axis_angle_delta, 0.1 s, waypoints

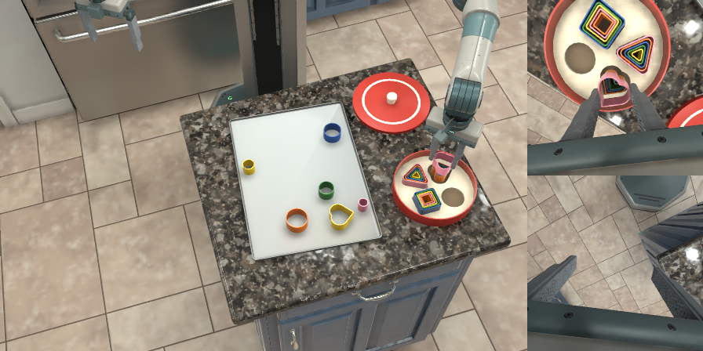R 469 -229 235, 0 0 -100, 0 100 0, 128. L 480 699 74, 0 0 -100, -17 -98 0, 49. Base. Camera 1483 633 1481, -49 -22 -84, -33 94 -6

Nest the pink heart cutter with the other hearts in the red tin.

right position: 0.0 -0.1 0.0; rotation: 0.73 -0.68 0.01 0.1
left position: 0.0 -0.2 -1.9; gripper: 4.3
base: 0.0 0.0 0.0
